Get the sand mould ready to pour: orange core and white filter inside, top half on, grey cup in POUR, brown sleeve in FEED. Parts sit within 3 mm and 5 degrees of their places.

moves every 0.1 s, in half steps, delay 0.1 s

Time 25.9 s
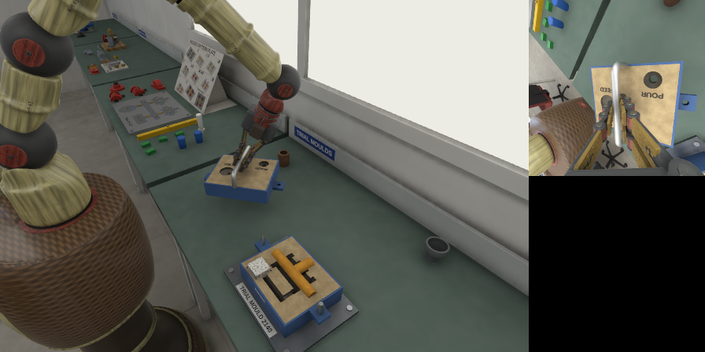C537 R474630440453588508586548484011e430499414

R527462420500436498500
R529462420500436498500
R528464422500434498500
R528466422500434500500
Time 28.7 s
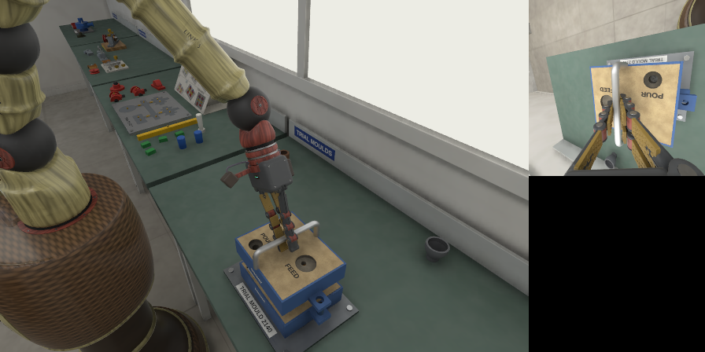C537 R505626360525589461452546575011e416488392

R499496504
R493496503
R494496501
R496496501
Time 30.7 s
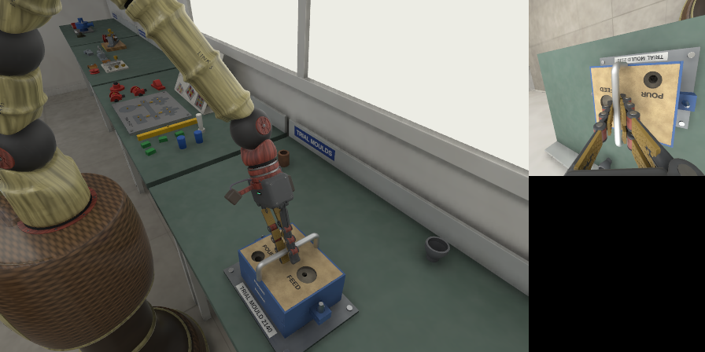C537 R506636361525589461452546574011e422493392

hold
R496492501500500500514
R496498499
hold
hold
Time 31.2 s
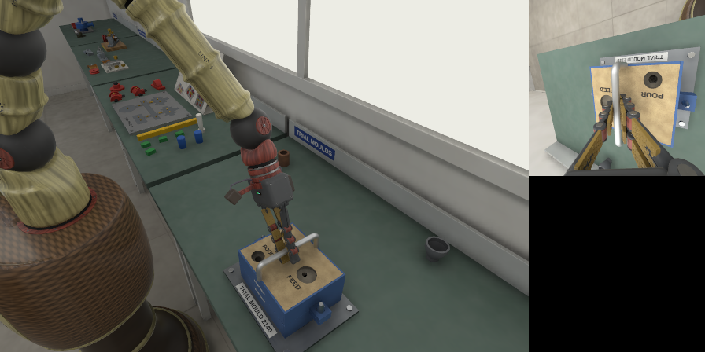C537 R506636361525589461452546574011e422493392

hold
R496498499
hold
hold
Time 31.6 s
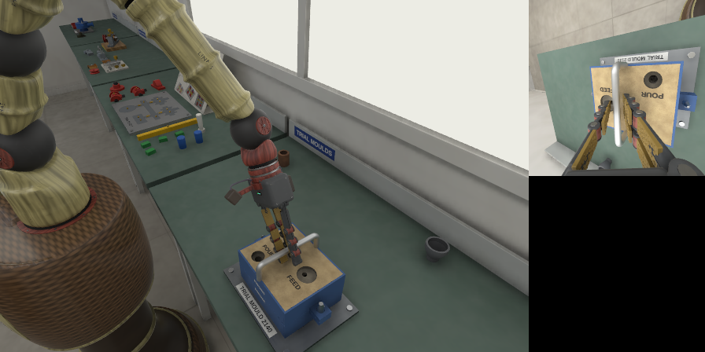C537 R506636361525589461452546574025e423493391

R492480506
R489462514
R487438522500498500500
R490426526498492501540
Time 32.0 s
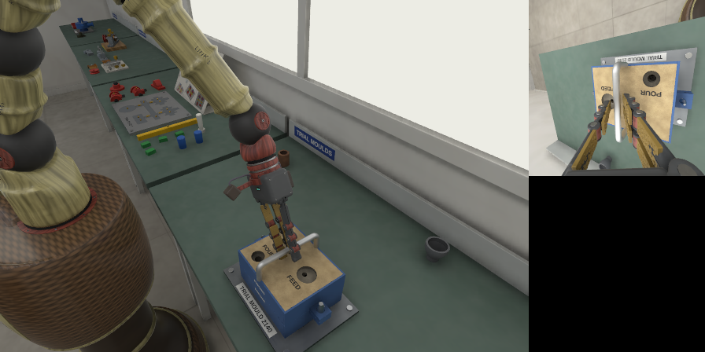C537 R505633362526589461452546574025e420491392

R522424530494472507540
R557434530491452514540
R584456528486442517540
R596476527484438515540
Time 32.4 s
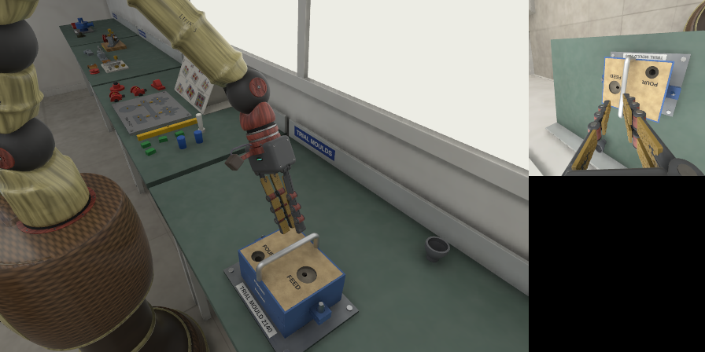C537 R509618368528588463436546561025e413486395

R601494526484438515540
R599500523483438512534
R598506521481436512500
R598512519481436512500
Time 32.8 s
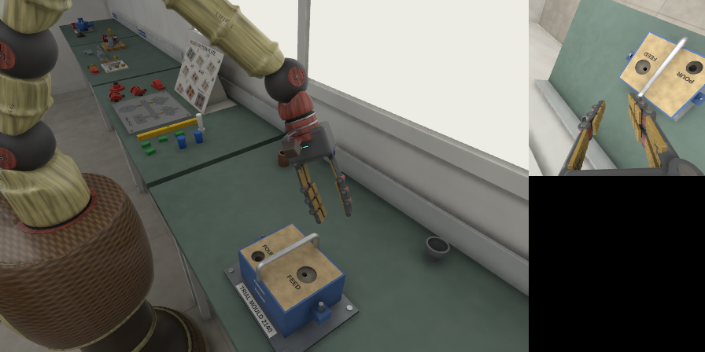C537 R531617374534588467412542521052e424492396

R598518519481438510500
R598524519479438510500
R595528516477436509500
R593532516478436507500
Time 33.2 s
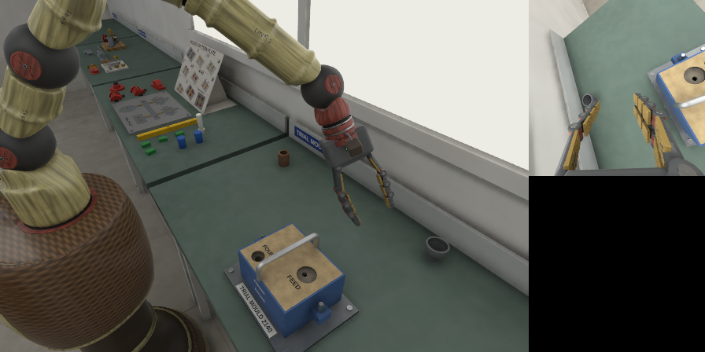C537 R553621379539587471409532474069e437503397

R591536513478438507500
R590542511476438507500
R588550510474438504500
R582554509474440504500
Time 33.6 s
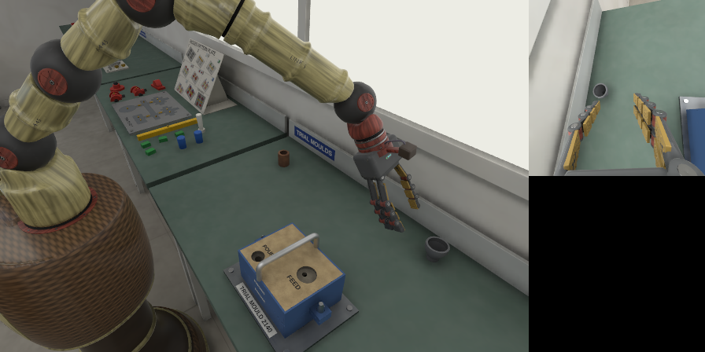C537 R573630382545586476429518432069e451517396

R568558506477446503500
R553554500481456502500
R531544497488470499500
R517530496492484498500
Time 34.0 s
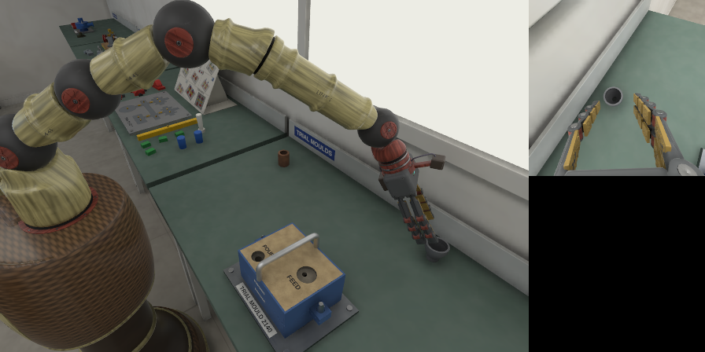C537 R589643384549585481461502408069e461534396

R505516497
R498504500500498498500
hold
hold
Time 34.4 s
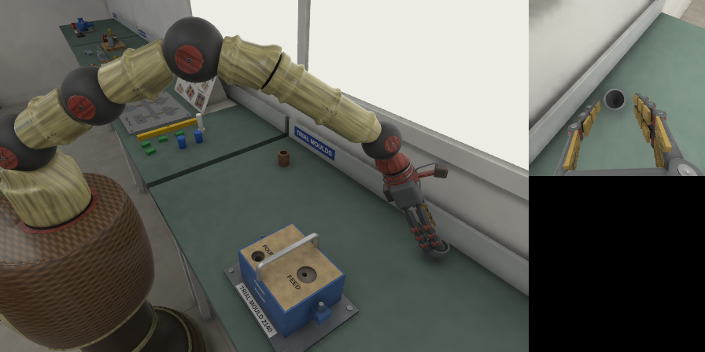C537 R592648384551584482468499405069e463539395

hold
hold
R497502503
R499506506500502500500
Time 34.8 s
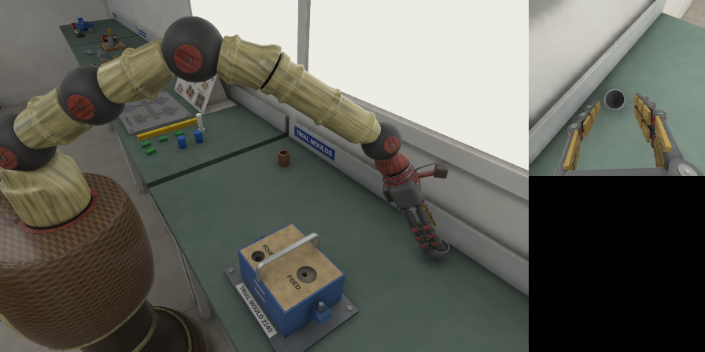C537 R592648384552584482468500405069e463539395

R503514503
R511520498
R514528493
R516528492
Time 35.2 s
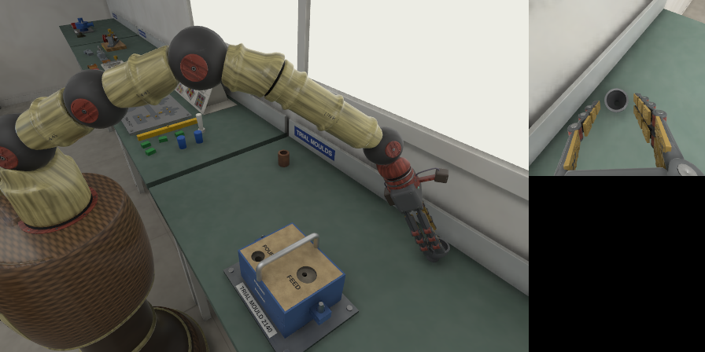C537 R594652384551584482467500406069e465543395

R512520493
R507512496500500498478
R502504499
R498502500
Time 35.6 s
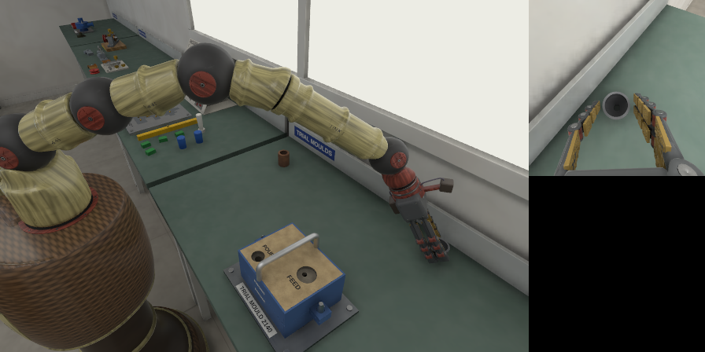C537 R597657383551584482467500406069e467550394

R498498500
hold
hold
R496496499
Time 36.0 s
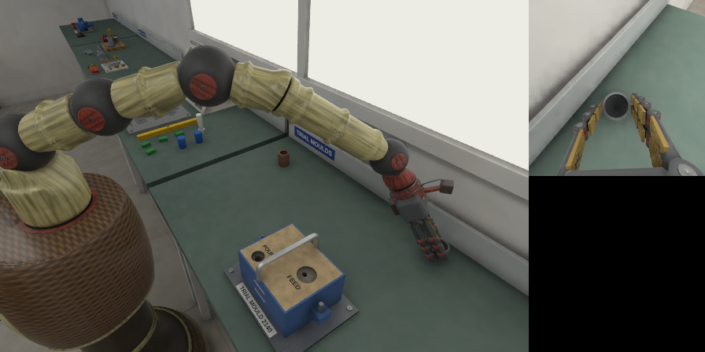C537 R597658383551584482467500406054e467551394

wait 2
R496496499500500500492
R496492499
R492478498
R486458499500502500500
